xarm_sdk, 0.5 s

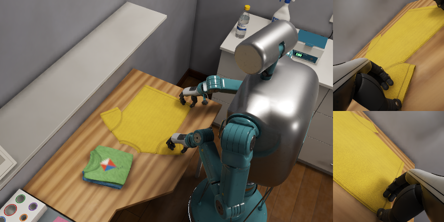R 401 -155 15, 3 0 -100, 100 0 3, 26, tips 15 27 124, 21 68 125, 4 69 125. L 318 120 17, 3 -1 -100, -100 -1 -3, 32, tips 15 -23 124, 21 -70 125, 4 -71 126. Base. Camera 12 896 1272, 28 -58 -76, -88 -48 4
right.set_servo_cartesian([401.4, -154.6, 15.2, 178.3, 0.1, 90.2])
right.set_gripper_position(234)
right.move_thumb(14.9, 26.7, 123.5)
right.move_index(21.0, 67.7, 125.2)
right.move_middle(4.2, 68.6, 124.8)
left.set_servo_cartesian([317.6, 119.5, 16.6, -178.2, -0.4, -89.7])
left.set_gripper_position(288)
left.move_thumb(15.4, -23.0, 124.4)
left.move_index(21.0, -70.3, 125.1)
left.move_middle(4.3, -70.6, 125.5)
base.move(0.0, 0.0, 0.0)

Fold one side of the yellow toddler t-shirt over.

right.set_servo_cartesian([403.2, -154.8, 12.5, 178.4, 0.2, 90.2])
right.set_gripper_position(176)
right.move_thumb(15.4, 32.0, 123.1)
right.move_index(21.0, 63.9, 124.6)
right.move_middle(4.2, 65.6, 124.4)
left.set_servo_cartesian([320.5, 120.0, 13.4, -178.2, -0.3, -89.7])
left.set_gripper_position(7)
left.move_thumb(16.8, -46.4, 117.7)
left.move_index(20.5, -55.6, 121.5)
left.move_middle(4.3, -61.3, 123.0)
base.move(-0.1, 0.1, 0.0)
